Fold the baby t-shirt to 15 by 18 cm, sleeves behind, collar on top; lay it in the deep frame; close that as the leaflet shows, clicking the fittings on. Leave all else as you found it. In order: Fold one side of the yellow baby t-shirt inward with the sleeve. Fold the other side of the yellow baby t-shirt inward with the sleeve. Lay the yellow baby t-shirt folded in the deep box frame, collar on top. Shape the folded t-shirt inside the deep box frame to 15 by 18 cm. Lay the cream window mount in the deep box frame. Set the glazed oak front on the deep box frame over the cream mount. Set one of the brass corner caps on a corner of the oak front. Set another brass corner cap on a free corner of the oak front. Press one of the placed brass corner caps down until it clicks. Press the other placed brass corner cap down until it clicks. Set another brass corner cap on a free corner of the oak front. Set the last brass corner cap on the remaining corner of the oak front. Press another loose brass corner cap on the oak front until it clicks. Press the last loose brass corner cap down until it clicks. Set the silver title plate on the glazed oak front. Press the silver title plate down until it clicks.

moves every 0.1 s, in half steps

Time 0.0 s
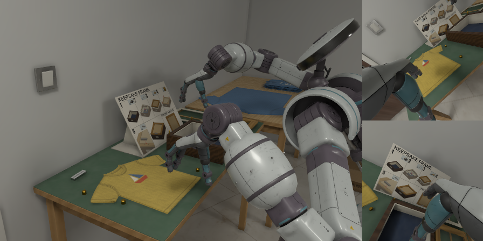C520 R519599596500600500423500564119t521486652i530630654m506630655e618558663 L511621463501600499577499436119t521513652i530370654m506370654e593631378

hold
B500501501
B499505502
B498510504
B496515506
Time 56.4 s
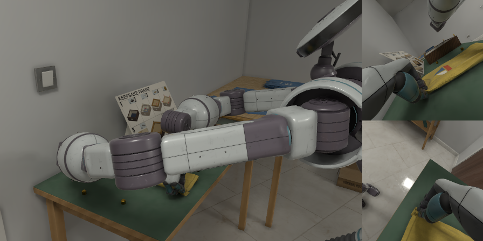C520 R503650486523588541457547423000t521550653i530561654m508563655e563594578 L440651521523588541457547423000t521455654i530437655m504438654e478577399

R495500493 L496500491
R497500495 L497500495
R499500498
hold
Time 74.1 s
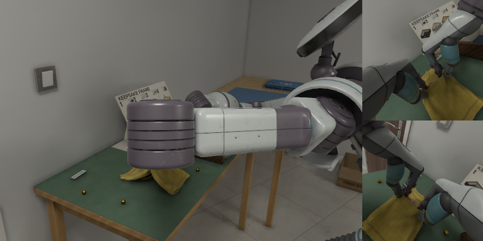C520 R486635526492599489402494519000t522543654i530562655m505565653e598614603 L475635506505599514569507428000t522457654i530436655m504440654e492547368

R501466502 L499466498
R501466502 L499466498
R500466500e492478506 L502466499
R500466500e492476506 L500466500
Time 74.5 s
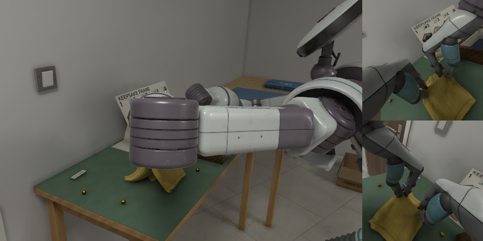C520 R486628526492599488402494519000t522543654i530562655m505565653e596611604 L475629505505599514569506428000t522457654i530436655m504440654e494546367

R501466502e492478506 L500466500
R501468502 L500466500
R500466500 L500466500
R498464501 L499464498
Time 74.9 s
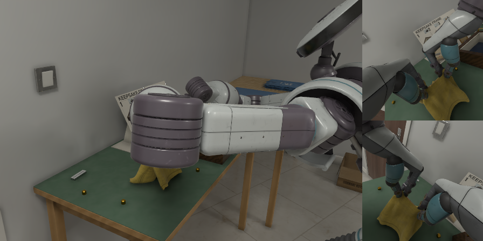C520 R486621527492599489402494519000t522543654i530562655m505565653e594607605 L475622505505599514569506428000t522457654i530436655m504440654e495544365

R500466500 L499466498
R500466500 L500466500
R500466500 L500466500e504498495
R501466502 L500466500
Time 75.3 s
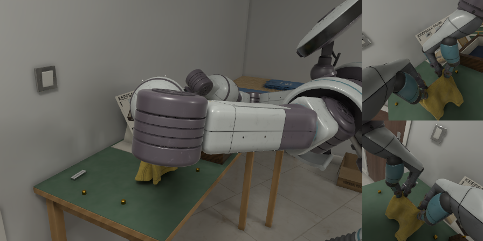C520 R486615526492599489402494519000t522543654i530562655m505565653e592603605 L475615505505599514569506428000t522457654i530436655m504440654e496543364

R500466500 L499468498
R500466500 L498466501
R498466501e493478505 L497468500
R497466502e491472504 L497466500
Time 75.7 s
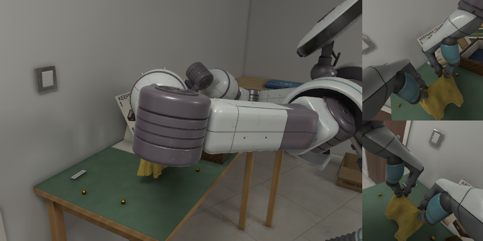C520 R486608526492599489402494519000t522543654i530562655m505565653e590599605 L475609505505599514569506428000t522457654i530436655m504440654e497541364

R495466503 L496466501
R495466503 L495466503
R495466506 L495466503
R493468505 L493466505
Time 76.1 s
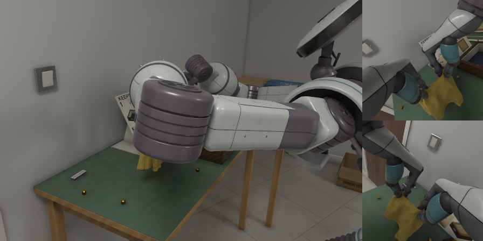C520 R485600527492599489402495519000t522543654i530562655m505565653e588595605 L474601506505599514569506428000t522457654i530436655m504440654e497539364

R493468505 L492468503
R493466505 L491466504
R492466506 L491466504
R491468504 L491468504
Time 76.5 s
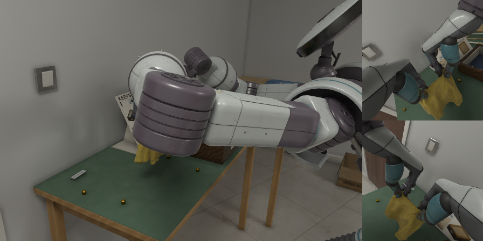C520 R483593528492599488402495519000t522543654i530562655m505565653e586591604 L473594507505599513569506428000t522457654i530436655m504440654e497536365

R489468505 L491468504
R490466507 L491466504
R490466507 L491466504
R490466507 L489466505
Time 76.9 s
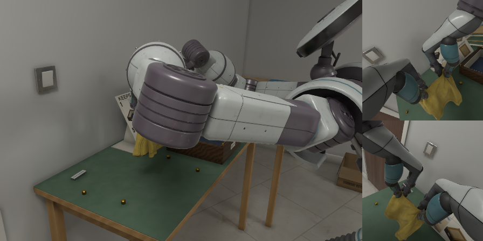C520 R481587529492599488402495519000t522543654i530562655m505565653e584587604 L471588508505599513569506428000t522457654i530436655m504440654e498533366

R490468507 L489466505e499490508
R490470507 L489470505e497494507
R495482503 L494482502
R498492501
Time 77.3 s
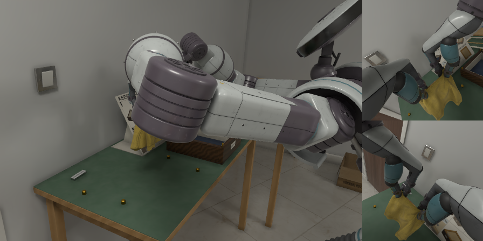C520 R479581530492599488402495519000t522543654i530562655m505565653e582583603 L469582509505599513569506428000t522457654i530436655m504440654e497532367

R500498500 L500500500
hold
hold
hold
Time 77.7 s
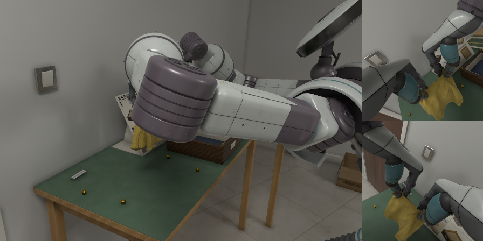C520 R479580530492599488402495519000t522543654i530562655m505565653e582583603 L469582509505599513569506428000t522457654i530436655m504440654e497531367

hold
hold
hold
hold
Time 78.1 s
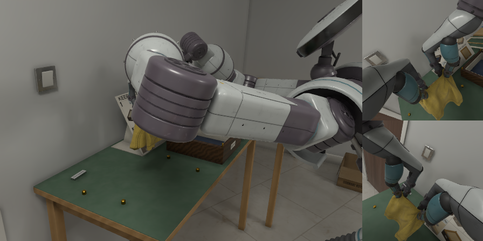C520 R479580530492599488402495519000t522543654i530562655m505565653e582583603 L469582509505599513569506428000t522457654i530436655m504440654e497531367

hold
hold
hold
hold
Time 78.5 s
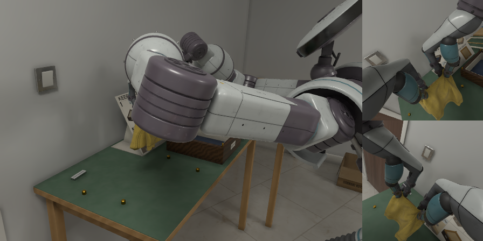C520 R479580530492599488402495519000t522543654i530562655m505565653e582583603 L469582509505599513569506428000t522457654i530436655m504440654e497531367

hold
hold
hold
hold
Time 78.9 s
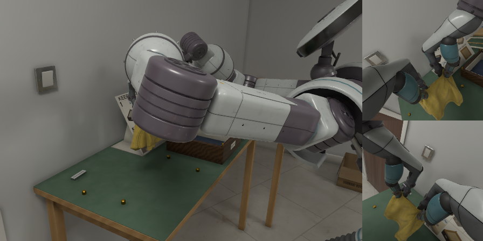C520 R479580530492599488402495519000t522543654i530562655m505565653e582583603 L469582509505599513569506428000t522457654i530436655m504440654e497531367

hold
hold
hold
B500498500
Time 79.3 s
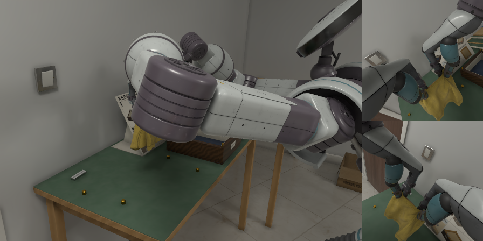C520 R479580530492599489402495519000t522543654i530562655m505565653e582583603 L469582509505599513569506428000t522457654i530436655m504440654e497531367

B501495500
R501500502 B501492500
B501488500
B502484500
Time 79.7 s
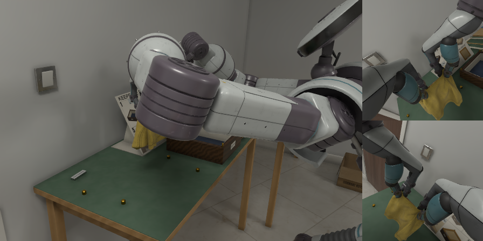C520 R481581533492599489402495519000t522543654i530562655m505565653e584583605 L471582512505599514569506428000t522457654i530436655m504440654e499531369

B503480500
B503476500
B503473500
B503470500
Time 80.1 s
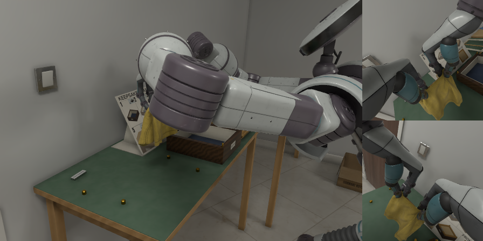C520 R485581540492599489402495519000t522543654i530562655m505565653e589583613 L475582519505599514569506428000t522457654i530436655m504440654e504531377

B504468500
B504466500
B504464500
B504462500
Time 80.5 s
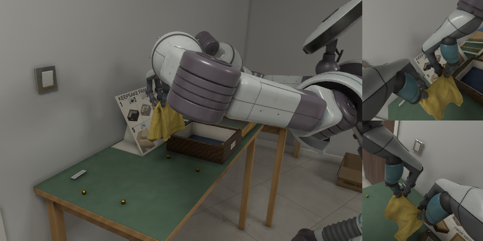C520 R494581554492599489402495519000t522543654i530562655m505565653e596583625 L483582533505599513569506428000t522457654i530436655m504440654e511531389

B505460500
B505459500
B505458500
B505458500
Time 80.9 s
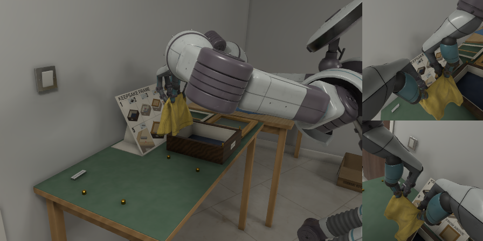C520 R503581568492599489402495519000t522543654i530562655m505565653e605583639 L492582547505599513569506428000t522457654i530436655m504440654e520531403

B505458500
B505459500
B505460500
B505461499
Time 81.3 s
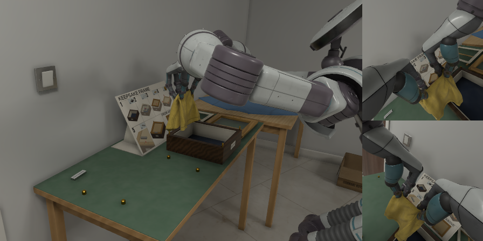C520 R512581582492599488402495519000t522543654i530562655m505565653e614583653 L501582561505599513569506428000t522457654i530436655m504440654e529531417

B504462499
B504464500
B504466500
B504469500
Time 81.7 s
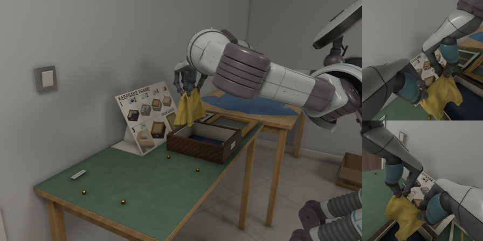C520 R520580595492599488402494520000t522543654i530562655m505565653e622583666 L509581574505599513569506428000t522457654i530436655m504440654e537531430

B503471500
B503474500
B503477500
B503481500
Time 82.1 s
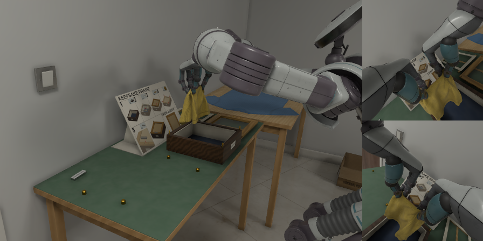C520 R525580604492599488402494520000t522543654i530562655m505565653e628583675 L515581583505599513569506428000t522457654i530436655m504440654e542531440

B502485500
B501489500
B501493500
B500496500
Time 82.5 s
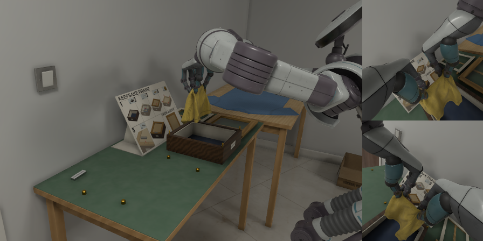C520 R527580607492599488402494520000t522543654i530562655m505565653e630583680 L517582586505599513569506428000t522457654i530436655m504440654e545531444

hold
hold
hold
hold
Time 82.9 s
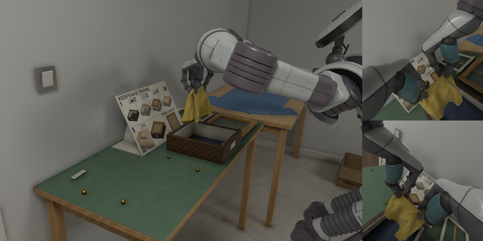C520 R528581607492599489402495520000t522543654i530562655m505565653e631583680 L517582586505599513569506428000t522457654i530436655m504440654e545531444

hold
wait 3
R500500500 L500500500
hold
hold
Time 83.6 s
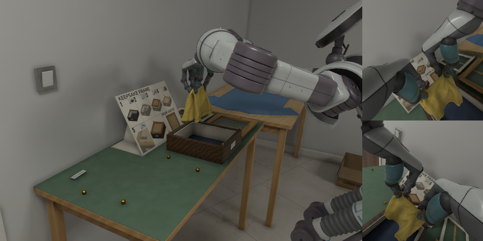C520 R527581607492599489402495520000t522543654i530562655m505565653e631583680 L517582586505599513569506428000t522457654i530436655m504440654e545531444

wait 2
L500502500
R506508501503500505500 L504510499503500505500
R513518501504500509500 L512518499504500509500
R518524502506500513500 L517522500505500511500
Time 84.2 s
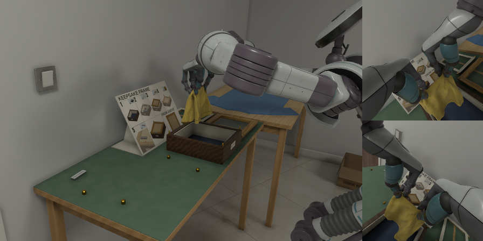C520 R528582607489599490402491519000t522543654i530562655m505565653e632585681 L518584586502599515568510428000t522457654i530436655m504440654e545533443

R517524503506500513500 L516522501506500513500
R512524504506500513500 L513524501506500513500
R511526502506500513500 L510524500506500513500
R510526500508500511500 L507526500507500510500
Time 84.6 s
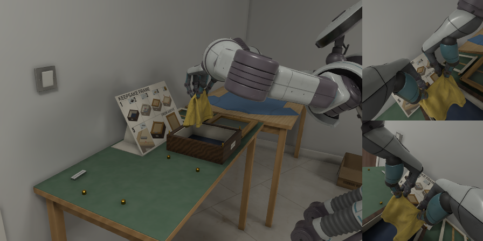C520 R531587608480598495404481519000t522543654i530562655m505565653e637590683 L520588587493598519567519428000t522456654i530436655m504440654e546536441

R508526501508500511500 L507526500507500510500
R504526499507500510500 L506526498505500511500
R504528499505498511500t505547477 L504526499505500511500
R503526500505500511500 L502528499505500511500
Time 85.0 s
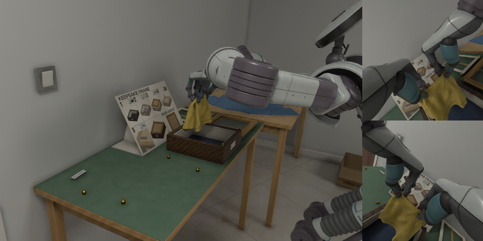C520 R532592608473596499405473518000t522543654i530563655m505565653e640594685 L521593587486596523565527429000t522456654i530436655m504440654e546540439

R503528500505500511500e519520506 L502528499505500511500
R502530499504500509500m501487493e516518506 L502530499505500511500
R502530499506500508500 L500528497507500510500
R502530499506500508500 L500530497506500508500
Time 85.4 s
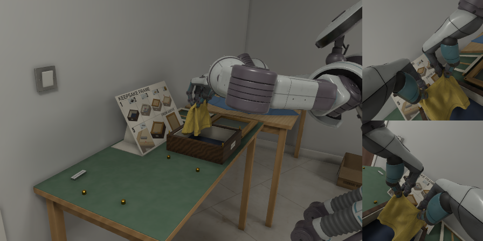C520 R532598608466594503407466517000t522544654i530563655m504563653e644599686 L521599587479594527563534430000t522456654i530436655m504440654e546545438

R502526499504500509500m503489494 L499526498504500509500
R501528502503500508500t505546477 L498526501503500508500
R498526504503500505500 L498526504
R492524506502500503500 L493526505502500503500
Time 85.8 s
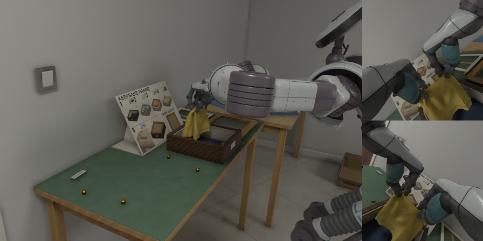C520 R532603608461592506409461516000t522544654i531563655m507560651e646603686 L521604587475592530562539431000t522456654i530436655m504440654e545547438

R487524506m500492496 L487526506
R486524508501498502500 L485524506502500503500
R486522508502498503500 L486522508
R492516506e506504501 L491514504
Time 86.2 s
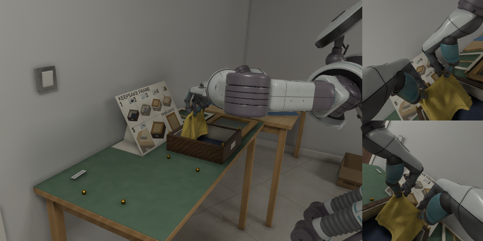C520 R529608610460591506410459515000t522544654i531563655m505559651e648606685 L518609589473591531561541432000t523456654i530436655m504440654e544548440

R497506502
hold
hold
hold
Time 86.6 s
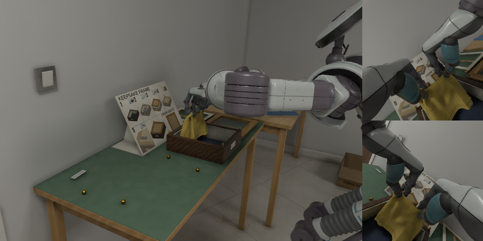C520 R528609610459591507410459514000t522544654i531563655m505559651e648606685 L518610589473591531561541432000t523456654i530436655m504440654e544548440

hold
hold
hold
hold
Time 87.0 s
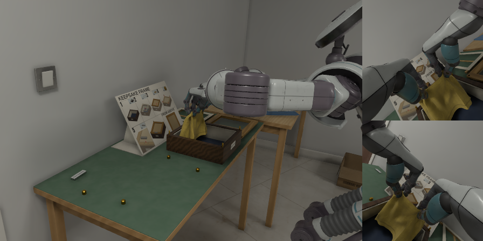C520 R528609610459591506410459514000t522544654i531563655m505559651e648606685 L518610589473591531561541432000t523456654i530436655m504440654e544548440

hold
hold
hold
hold
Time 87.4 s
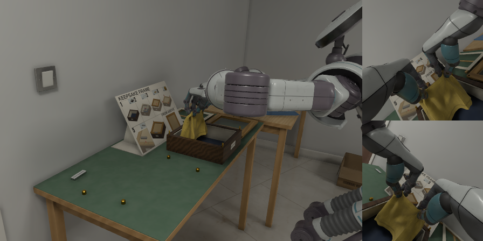C520 R528609610459591507410459514000t522544654i531563655m505559651e648606685 L518610589473591531561541432000t523456654i530436655m504440654e544548440

hold
hold
hold
hold
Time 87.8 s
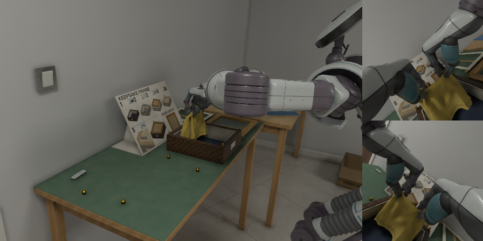C520 R528609610459591507410459514000t522544654i531563655m505559651e648606685 L518610589473591531561541432000t523456654i530436655m504440654e544548440

hold
hold
hold
hold
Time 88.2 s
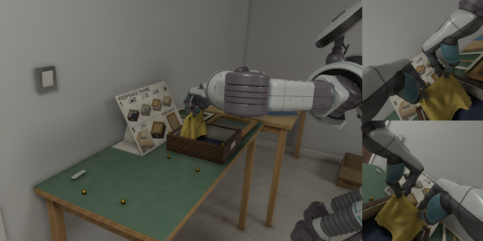C520 R528609610459591507410459514000t522544654i531563655m505559651e648606685 L518610589473591531561541432000t523456654i530436655m504440654e544548440

R498502501 L497502502
R495506503 L492504503
R492508506 L491506504
R492508506 L491508504
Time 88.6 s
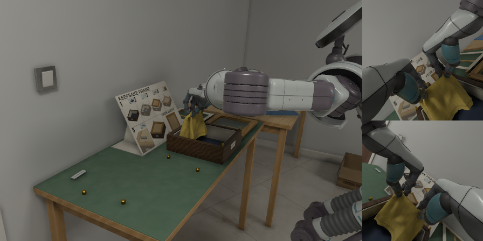C520 R527610611459591507410459515000t522544654i531563655m505559651e648607685 L517611589473591531561541432000t523456654i530436655m504440654e543548441

R492508506 L492508506
R493508505 L491508504
R493508505 L492508503
R495510503500502500500 L494510502
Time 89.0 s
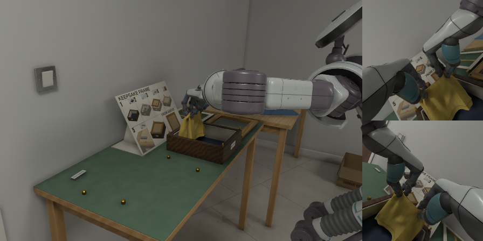C520 R526611612459591506410459514000t522544654i531563655m505559651e648607685 L515612590473591531561541432000t523456654i530436655m504440654e542547442

R495510503t505546477 L495510503501500502500
R497512502 L497512502
R498512501 L498512501
R500512500 L499512498
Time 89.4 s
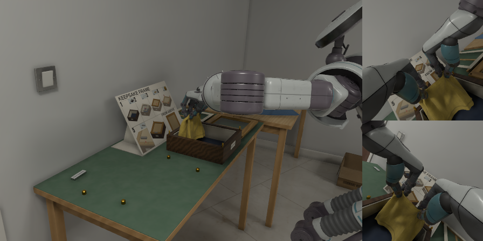C520 R525614612460591507410459515000t522544654i531563655m505559651e648609684 L514615591473591531560542432000t523456654i530436655m504440654e542548443

R500512500 L499512498
R503512500 L500512500
R503514500 L500512500
R502512499e507502503 L500510500
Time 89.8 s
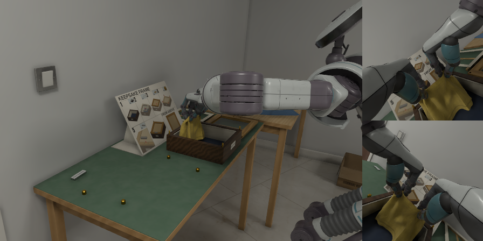C520 R525616612459591507410459515000t522545654i531563655m505559651e649611684 L514617591473591531560542432000t523456654i530436655m504440654e541549444

R502512499e504500502 L502510499
R503510498 L503510498
R506510498 L507512495
R508506497 L508508494
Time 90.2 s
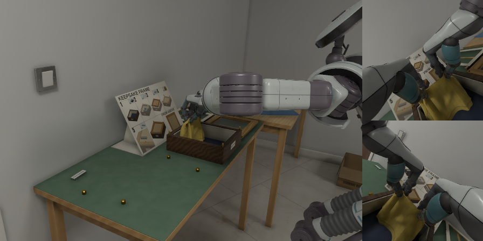C520 R526619611460591507410459515000t522545654i531563655m505559651e650611684 L515619590473591531560542432000t523456654i530436655m504440654e541549444

R509504496 L510504493
R511502495 L510502493
R511502495 L510502493
R511502495 L511502495
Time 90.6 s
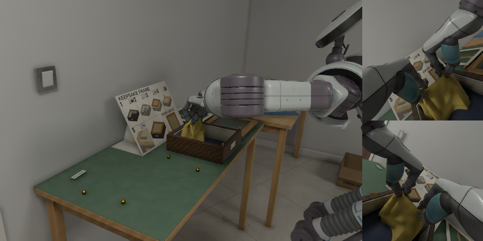C520 R528619610459591507410459515000t522545654i531563655m505559651e651612684 L517620589473591531560542432000t523456654i530436655m504440654e542550442

R511504495 L511502495
R511502495 L511502495
R511502495 L510502493
R511502495 L510502493
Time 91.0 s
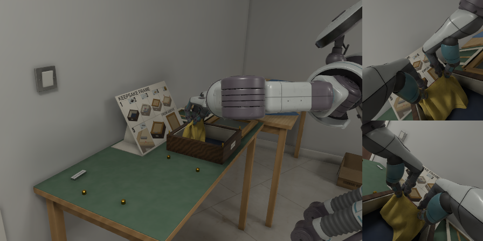C520 R530620609459591507410459515000t522545654i531563655m505559651e651613684 L519621588473591531560542432000t523456654i530436655m504440654e542551441

R511504495 L510502493
R511502495 L511504495
R511502495 L511504495
R511502495 L510504493
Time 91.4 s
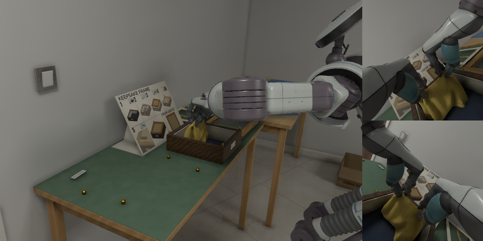C520 R532620608459591507410459515000t522545654i531563655m505559651e652614684 L521621587473591531560542432000t523456654i530436655m504440654e543552440

R511504495499500498500e503496505 L508504494499500498500
R511504495 L508504494
R509504496499500498500 L508504494
R511504495 L510504493499500498500
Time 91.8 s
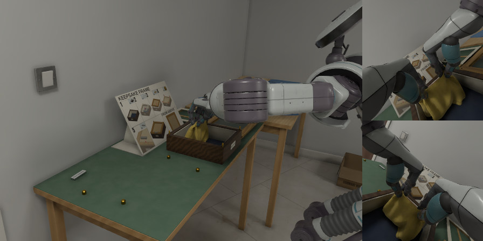C520 R534621607460591506410459516000t522545654i531563655m505559651e653614685 L523622586473591531561541432000t523456654i530436655m504440654e544553439

R511504495499500498500 L511504495
R511504495 L511504495499500498500
R509504496500500497500 L511504495499500498500
R508504494500500497500 L508504494498500497500
